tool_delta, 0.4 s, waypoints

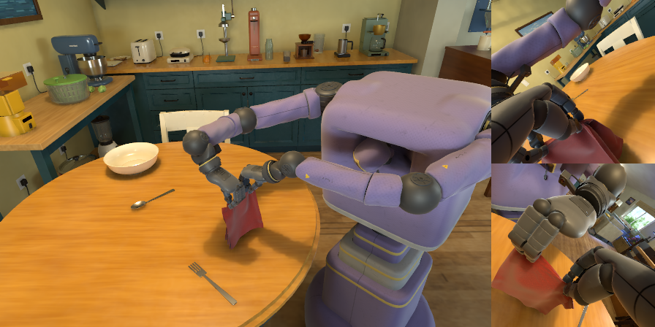R -60 536 723, 0 100 0, 84 0 -55, 0, tips 17 32 106, 26 43 106, 7 43 106. L -11 537 795, -28 94 17, 79 33 -52, 0, tips 16 -33 106, 26 -44 107, 7 -44 107. Camera 699, -2 49 87, 100 4 0

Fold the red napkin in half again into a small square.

R496546543499501500501t504535479i500478484m500487493 L497557526490500500500t506463479i500523484m500514492
